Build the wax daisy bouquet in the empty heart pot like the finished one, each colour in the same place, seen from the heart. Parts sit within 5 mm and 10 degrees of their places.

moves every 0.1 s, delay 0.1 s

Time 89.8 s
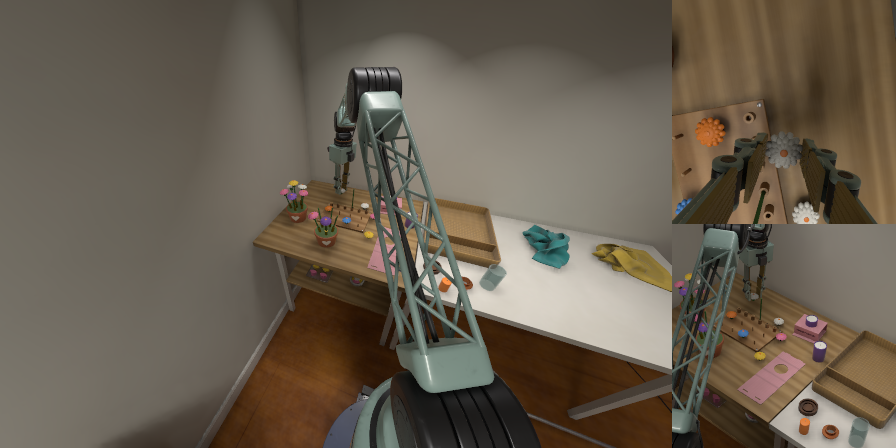C541 R503658510498600498563503578042e518531406 E472540

R494472456494497503500
R493475455494496503500
R493477454494496503500
R493478453494496503500
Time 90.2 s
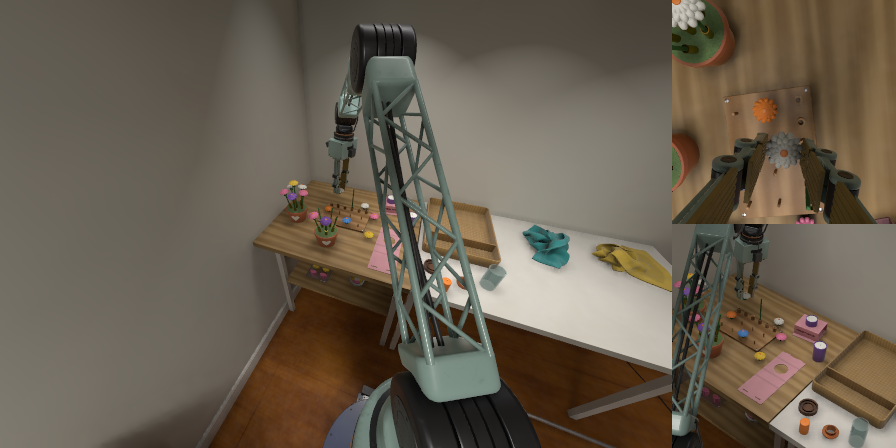C541 R500647492493600493559509580042e518512394 E472540

R493480453493497503500
R492482452493497503500
R492483452494496503500
R492484451494496504500
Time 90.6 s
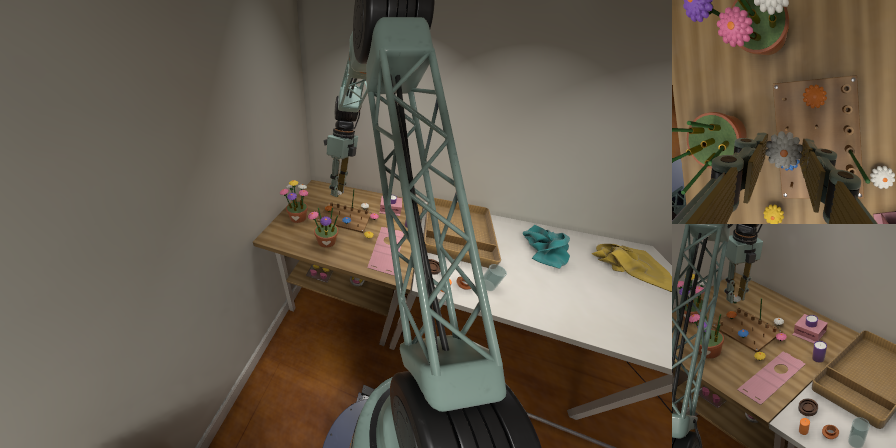C541 R497638472490599487554516582042e519497383 E472540

R493487453494497503500
R494492460494498502500
R494495469
R496503481497499501500
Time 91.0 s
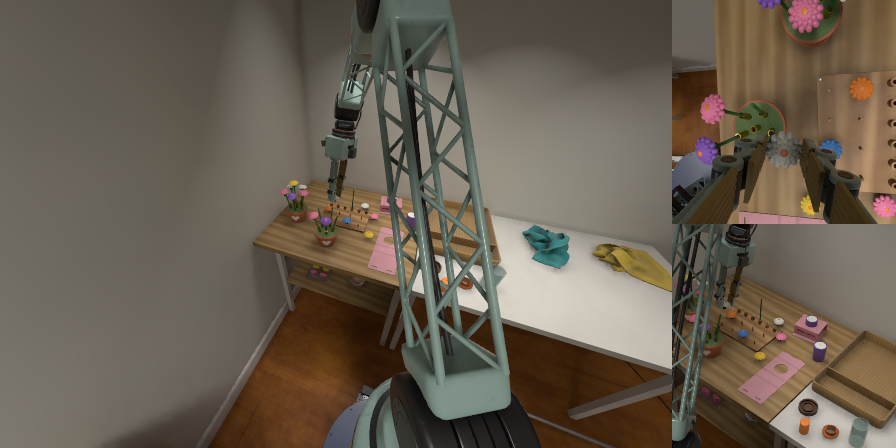C541 R494633454487598482550522584042e519486372 E472540

R498509491
R499508498
hold
hold
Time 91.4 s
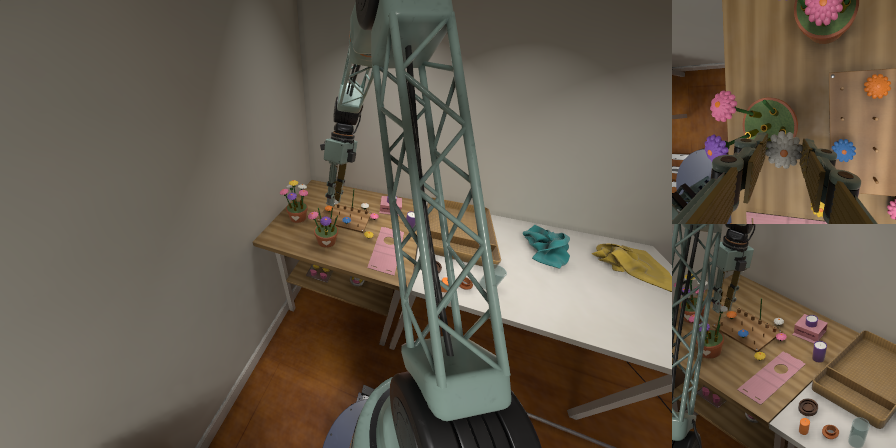C541 R493636450486597481550524583042e519485371 E472540

hold
R500501500
R500502500499500500500
R500503501
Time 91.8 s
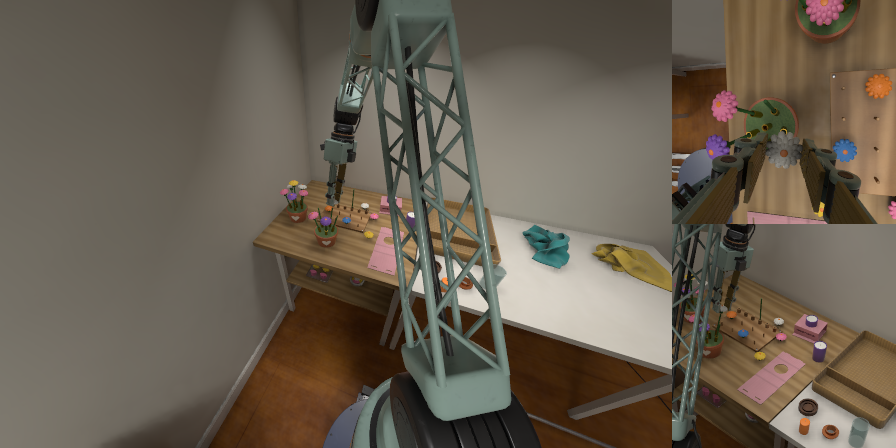C541 R493636450486597480550524583042e519486371 E472540

R499504501499500500500
R499504499
R499505499
R500505499
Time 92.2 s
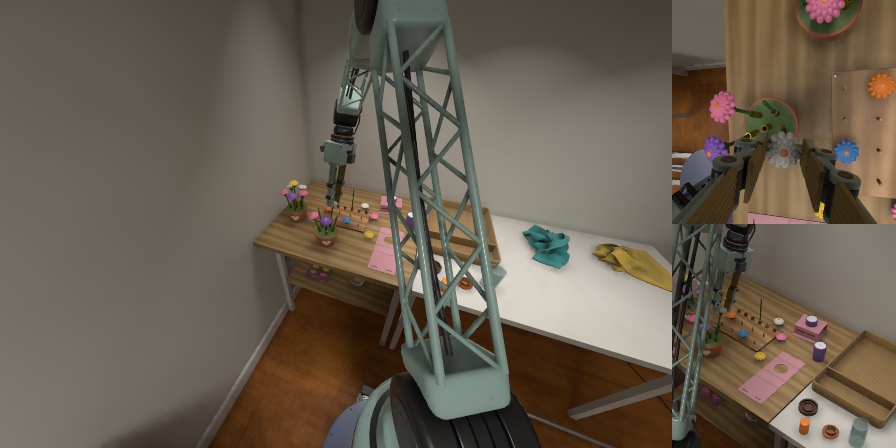C541 R493638450486597479550525583042e519487373 E472540

R499505499
R499505499
R499504498501500500500
R499503498
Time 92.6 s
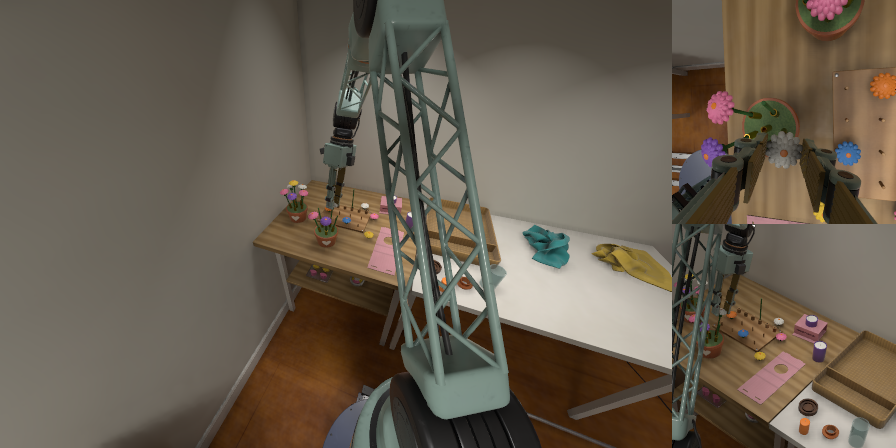C541 R492640449486597479550525583042e518488373 E472540

R499502498502500499500
R499503499
R499502499
R500503500
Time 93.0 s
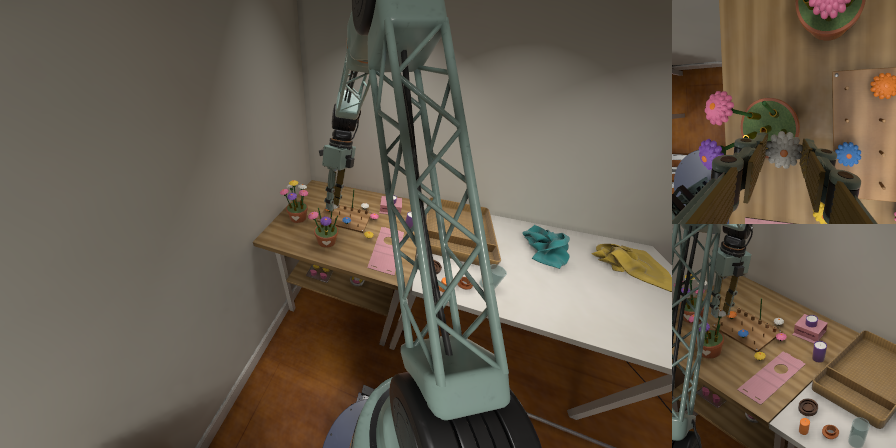C541 R492641449487597481550523584042e518487372 E472540

R500503499
R500503499
hold
hold
R500500500
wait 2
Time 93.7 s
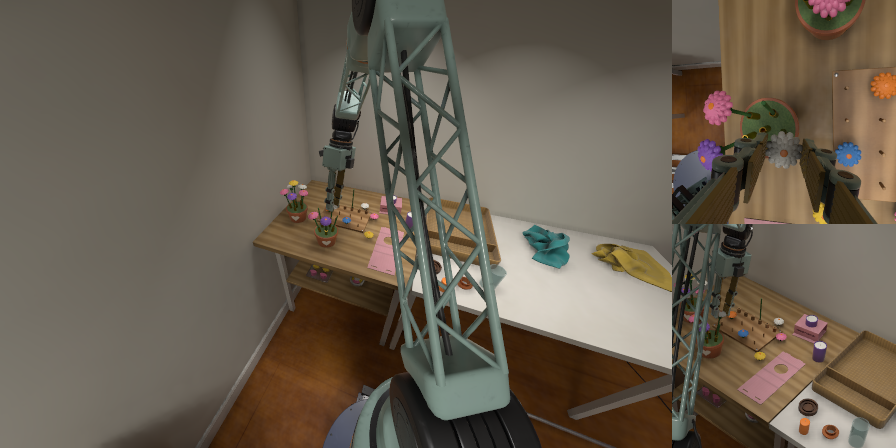C541 R492641449487597481550523584042e518487372 E472540

hold
R500501500500500500503
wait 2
R500502500
R500502500
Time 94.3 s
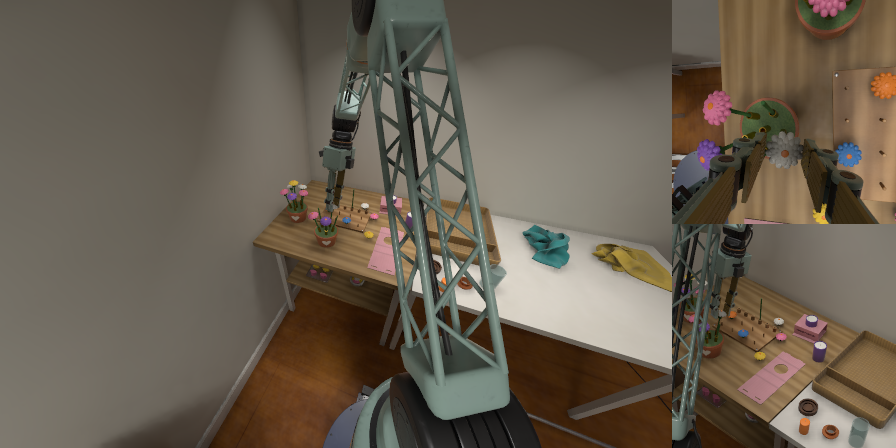C541 R492642449487597481550523584045e518487373 E472540

hold
hold
R500500500500500500510
hold
hold
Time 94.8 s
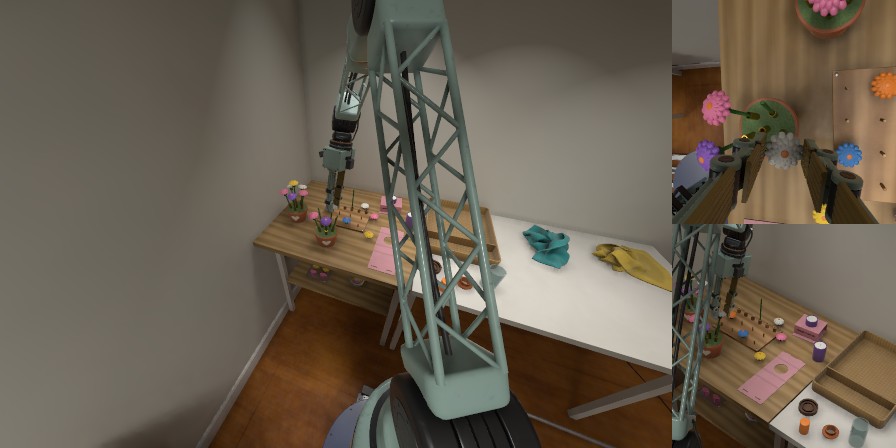C541 R492642449487597481550523584047e518487373 E472540

hold
R500499500
R501489502
R504477506501499500500
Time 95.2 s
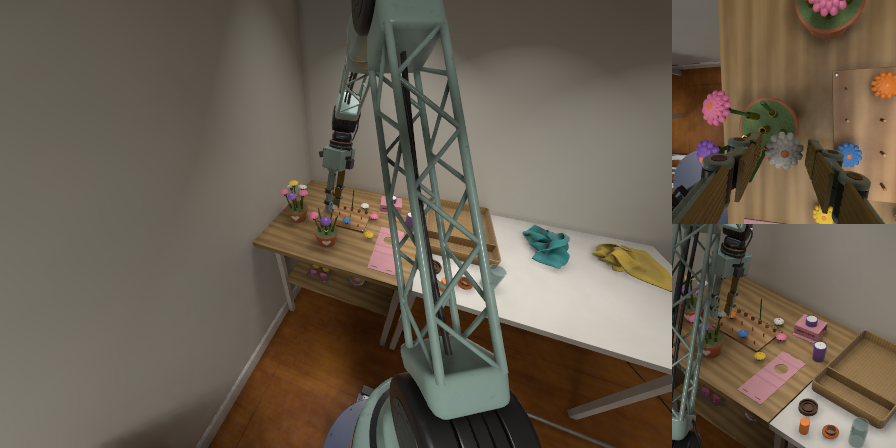C541 R492642449487597481550523584055e518487373 E472540

R513472517502496500500
R523475530503492500500
R532487539504488499500
R535498543505487499500
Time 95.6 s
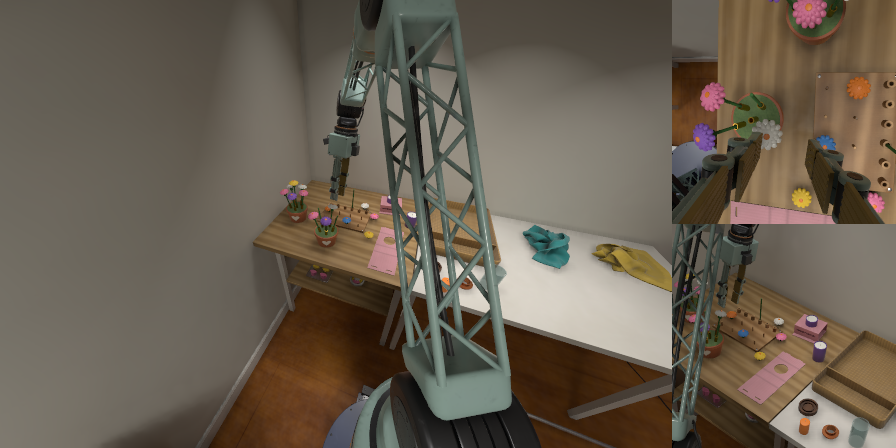C541 R499631458489598484543520588055e520485371 E472540

R535508545505486499500
R535513544505486499500
R534517543506486499500
R534521541507486498500
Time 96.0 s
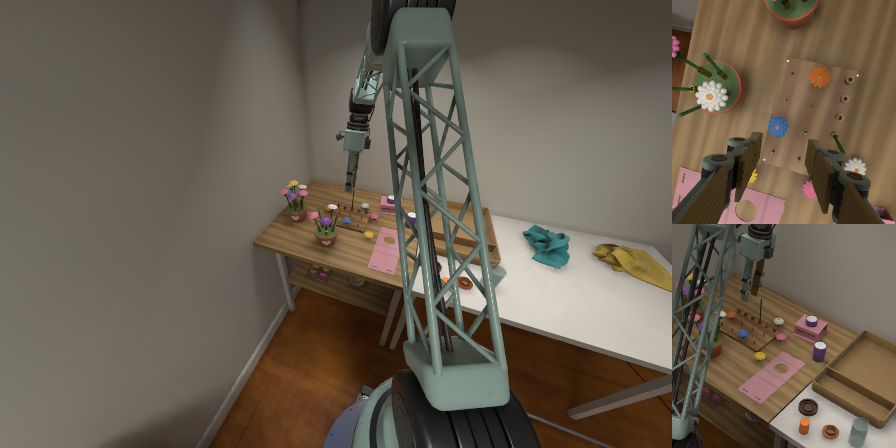C541 R514633476492599487524514596055e527494381 E472540

R533527540507486498500
R531530538507486498500
R529536536507486497500
R525540532507486497500
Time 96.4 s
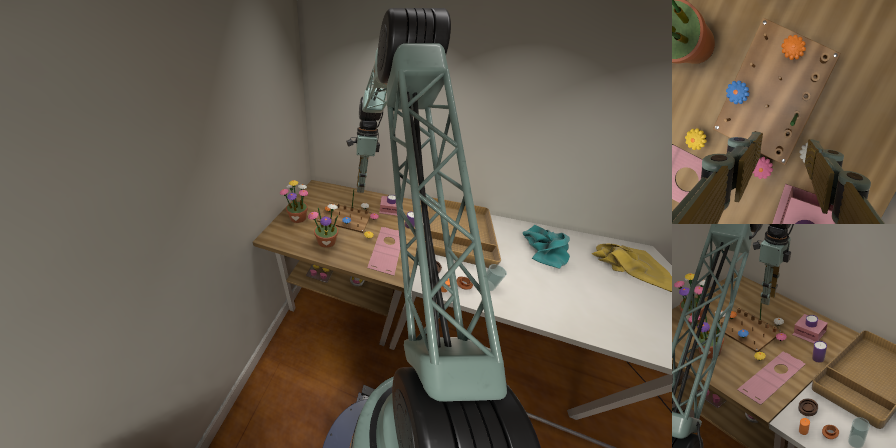C541 R527644493495600493503507600055e532507392 E472540

R519543524506487497500
R513542516505489497500
R507532509505493498500
R503523504
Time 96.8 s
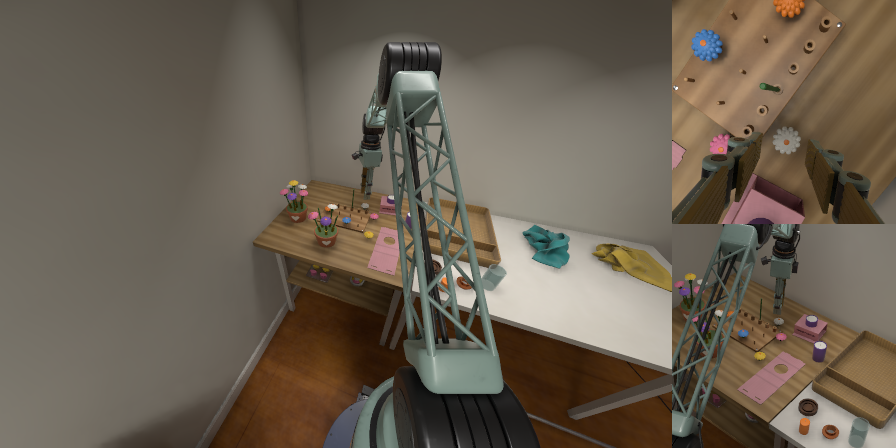C541 R535662502499600497486502599055e535519400 E472540

R501512501502499499500
hold
hold
hold
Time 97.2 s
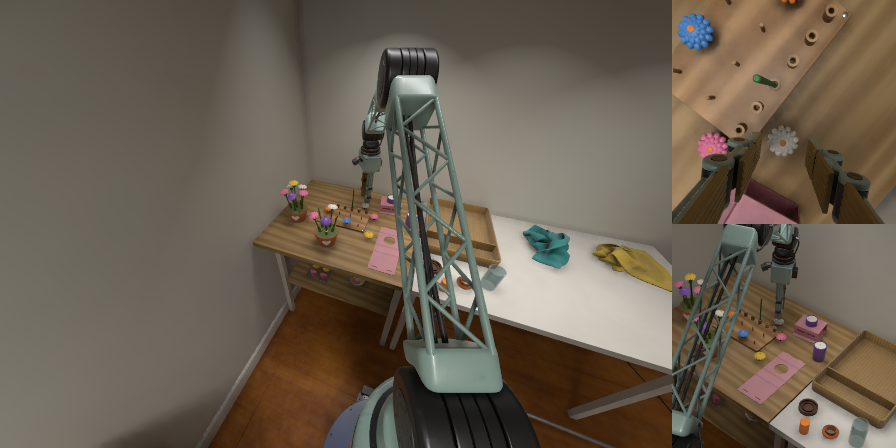C541 R535666503500600499484501599055e535522402 E472540

R501510499
R502520499
R502524499
R501520500
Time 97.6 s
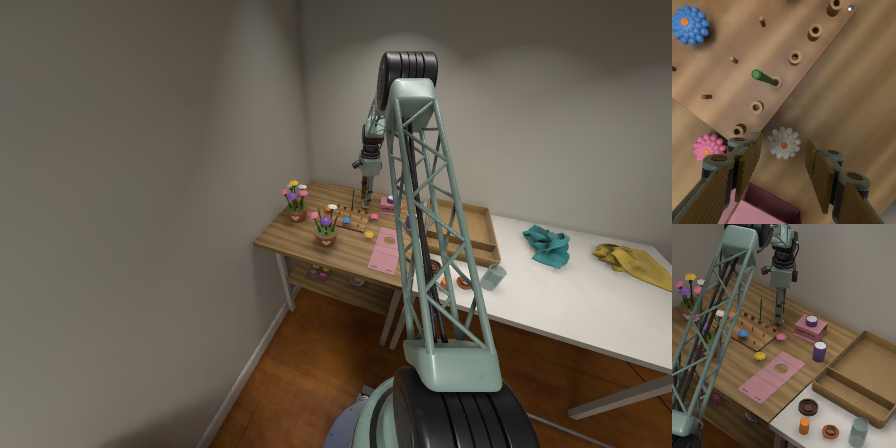C541 R536672502500600499484501599055e535523402 E472540

R500515500
R500513500
R500507500
hold
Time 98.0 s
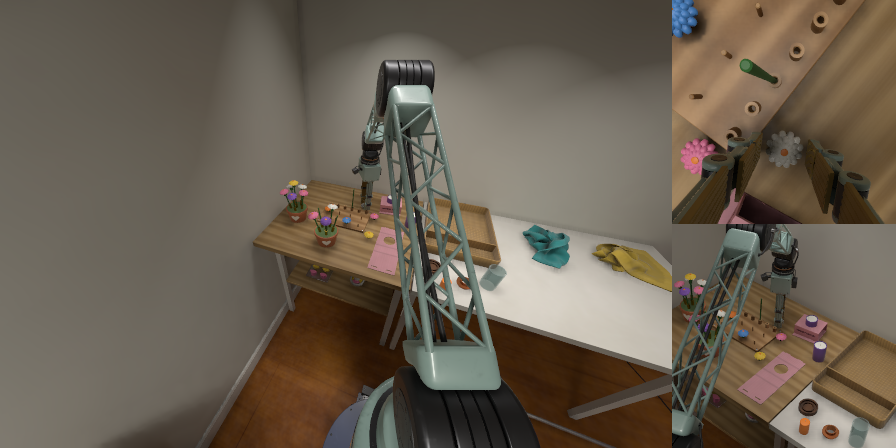C541 R536678502500600499484501599055e536527405 E472540

hold
R500500500501500500485
hold
hold
hold
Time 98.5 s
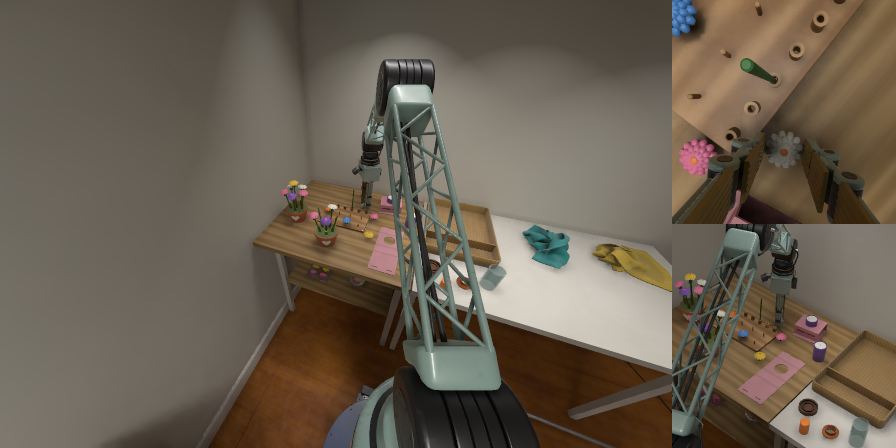C541 R536678502500600500484500599043e536527405 E472540

hold
hold
R500487500
R499472500
R497456498499497499500
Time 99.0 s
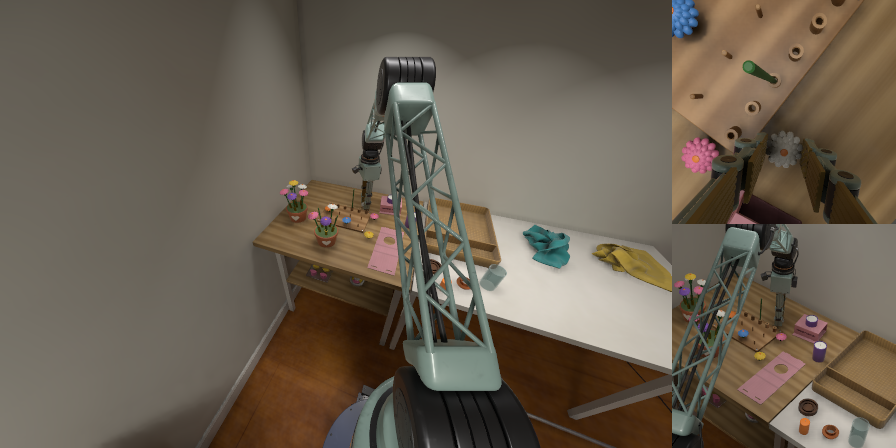C541 R536674502500600500484500599042e536526404 E472540

R494450495497494498500
R489447490496493498500
R484448486496492498500
R477454481495491497500
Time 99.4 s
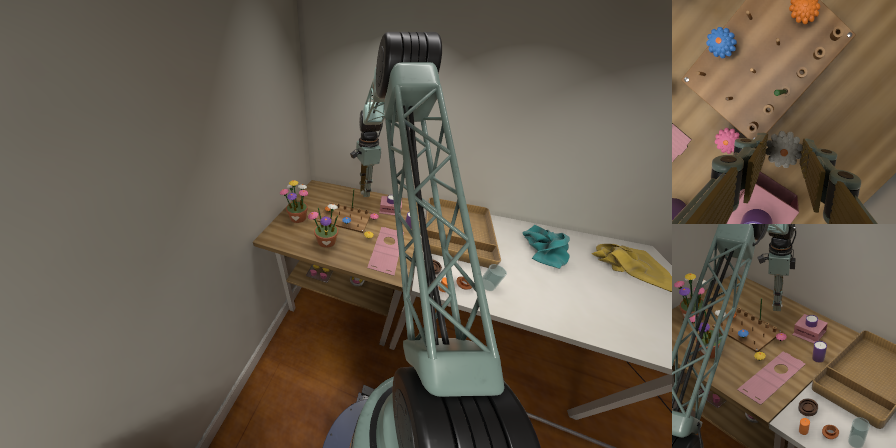C541 R532653499502600498476503597042e533515398 E472540

R471459477495491497500
R466466473495491498500
R464471469495491498500
R460478466494492498500
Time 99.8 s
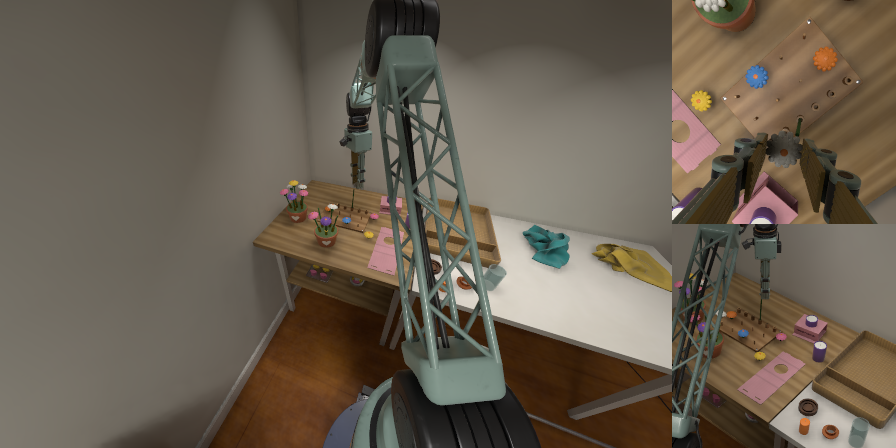C541 R520636489506600494463508593042e525504389 E472540

R458483465494492498500
R457489465494491498500
R457493464494491499500
R456497463494492499500
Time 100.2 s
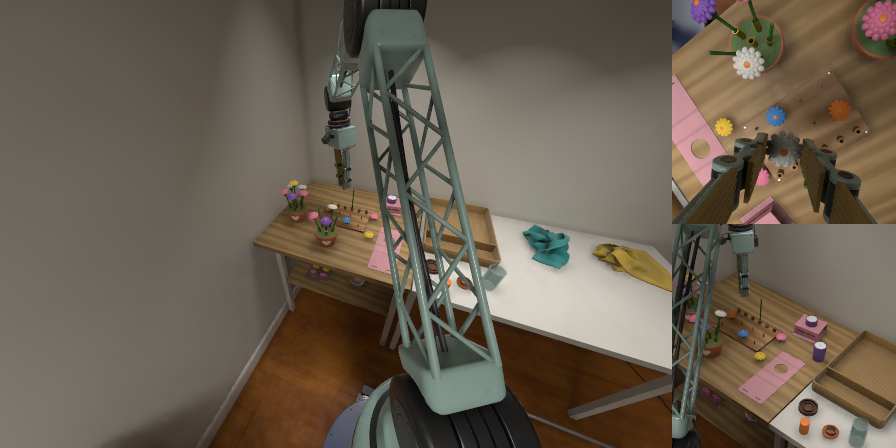C541 R502629474511599489452515587042e514495380 E472540

R457500463494492499500
R457503463494492499500
R458506465494492499500
R464508470495494500500
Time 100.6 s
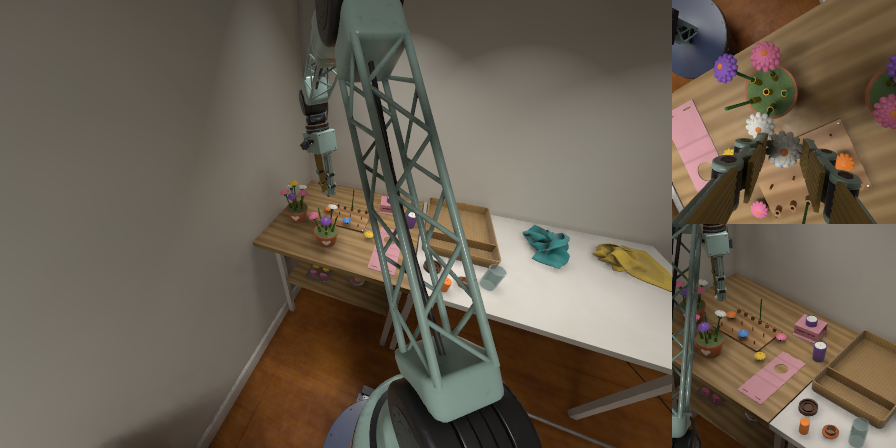C541 R484630458515598484443521579042e503491373 E472540

R471510476496496501500
R484512485
R494512492498500501500
R500508497
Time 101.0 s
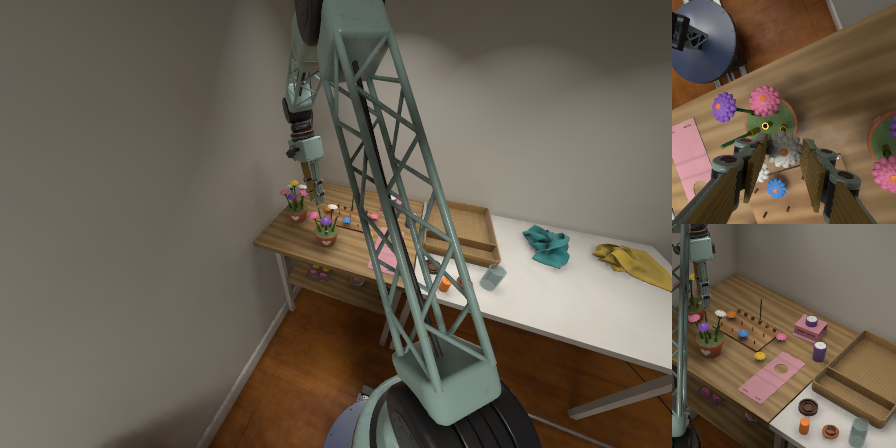C541 R474634450516597482439524575042e496491371 E472540

hold
hold
hold
hold
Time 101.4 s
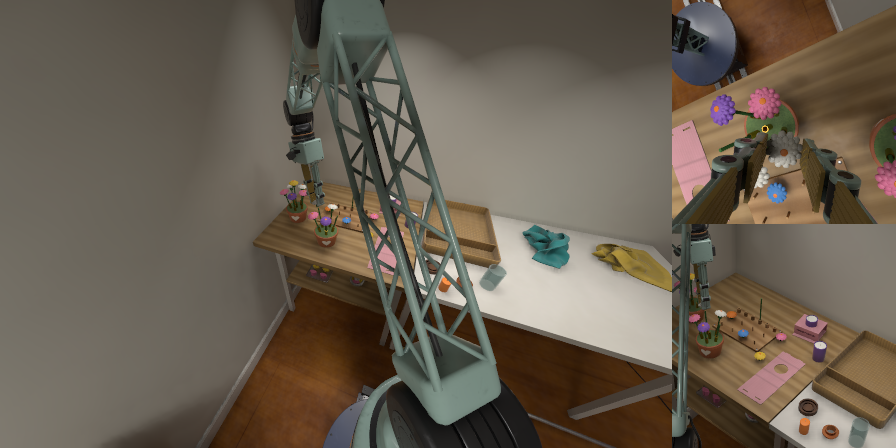C541 R474635449515597481439525575042e495491371 E472540

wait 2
R501501500
R502502500
R502503500500500501500
R501504500
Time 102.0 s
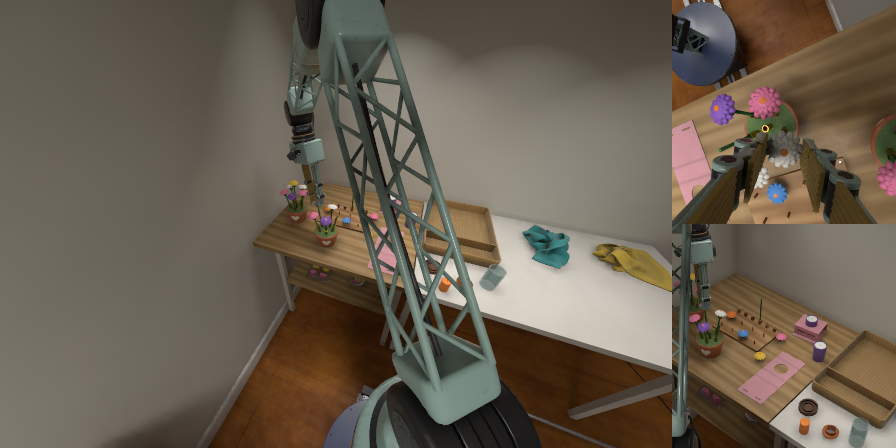C541 R475636449515597481439525575042e496491372 E472540

R501504500
R501505499
R501505499
R501505499
